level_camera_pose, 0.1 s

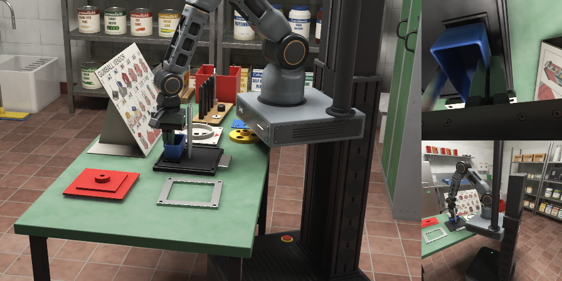R -117 659 1648, 0 100 0, -99 0 17, 2. Base. Camera 718, 1 37 93, 100 -2 0
R471665662500600500401500517002 B500500500

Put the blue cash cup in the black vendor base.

R471665662500600500401500517000
